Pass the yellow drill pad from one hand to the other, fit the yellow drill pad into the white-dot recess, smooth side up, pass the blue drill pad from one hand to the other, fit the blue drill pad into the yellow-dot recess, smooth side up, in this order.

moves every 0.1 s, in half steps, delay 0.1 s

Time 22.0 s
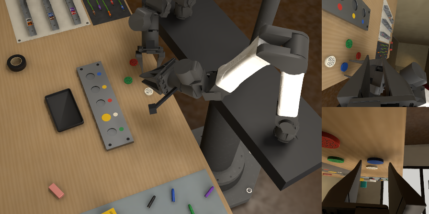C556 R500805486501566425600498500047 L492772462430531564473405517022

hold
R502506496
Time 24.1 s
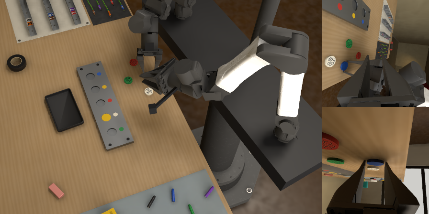C556 R500805484500566425600498499029 L492772461430531564473405517022

hold
hold
hold
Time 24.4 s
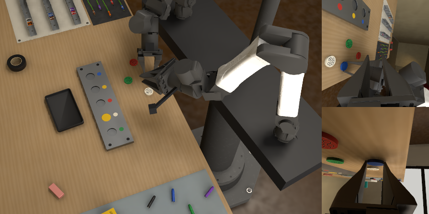C556 R500805484500565424600498499029 L492772461430531564473405517022

R501500498
R499488497 L498500504
R497474496500500500500 L495502506
R485452490496494500500 L490502511
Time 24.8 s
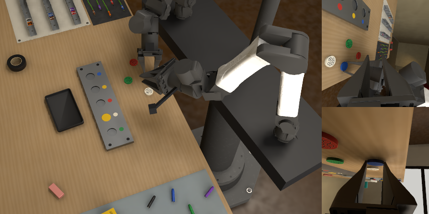C556 R500804484501566425600497499029 L492772462430531564473405517022

R469432481490486497500 L483504516502500501500
R447422472486472489500 L479504521
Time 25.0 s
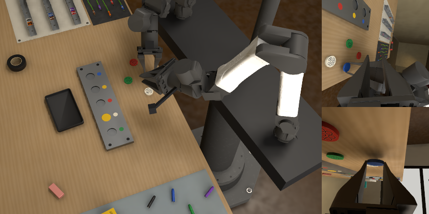C556 R499800483504565424600497502029 L491773462430531564473405517022

R428420465482460478500 L476504522
R417418460477454473500 L476504522
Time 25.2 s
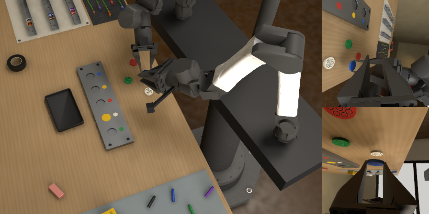C556 R493793481516561422599492514029 L490774464430531565473405516022

R419420460477454473500 L476502522
R435432468480462477500 L480502517
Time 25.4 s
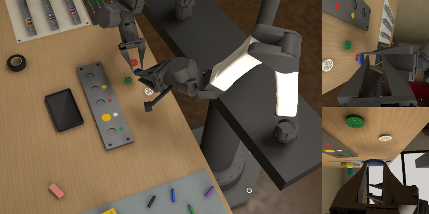C556 R486786477531554422595486529029 L488775466430531564473405516022

R453450477486472482500 L485500513
R473472487 L489498508502500501500
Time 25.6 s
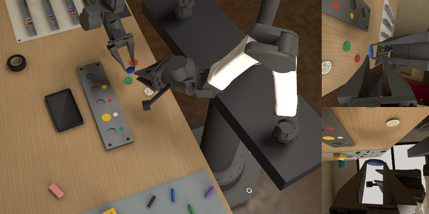C556 R482781475542549423591483538029 L487775466430531565473405516022

R487486494495494493500
hold
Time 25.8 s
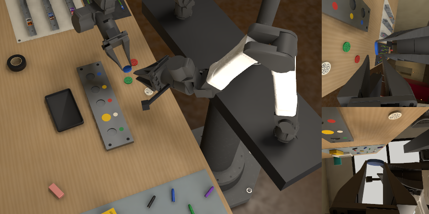C556 R481780474545547424589481541029 L487775467430531565473405516022

R495498497
R493498496498500499500 L495500506
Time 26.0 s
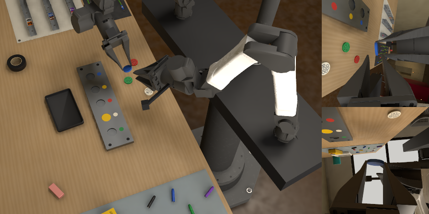C556 R481780474545547424589481541029 L487775467430531565473405516022

L491500509
L489500514501500503500
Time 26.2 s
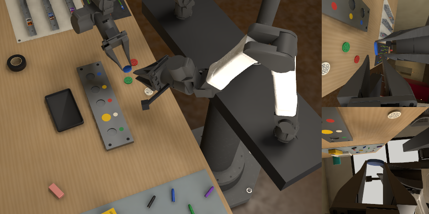C556 R480780474545547424589481541029 L487775467430531565473405516022

L483502521
L478506527500500504500
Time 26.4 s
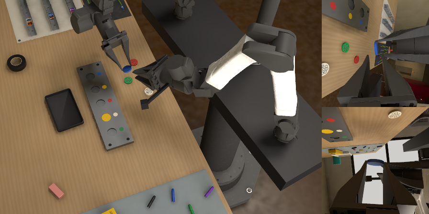C556 R480780474545547424589481541029 L486775468430531565473405516022

L479504525
L483502521500500504500
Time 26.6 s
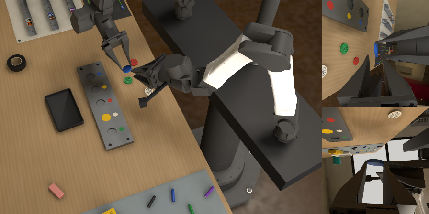C556 R480780474545547424589481541029 L484776470430530565474405517022

L487498514
hold
